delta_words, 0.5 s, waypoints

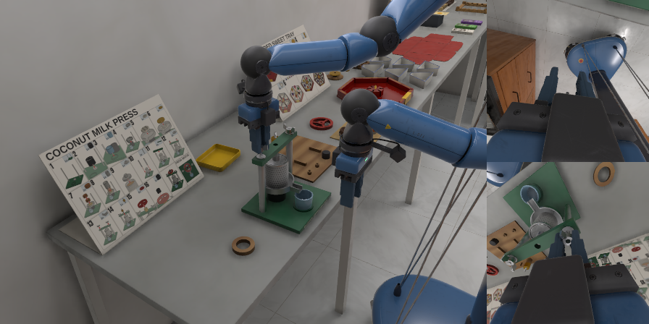R 13 560 957, 0 100 0, -79 0 -61, 16. L 213 606 789, 0 100 0, 57 0 82, 34. Base. Camera 788, -3 54 84, 100 6 0

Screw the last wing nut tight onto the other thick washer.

R down 8 tipaway 0 close 9 L right 0 B500500500
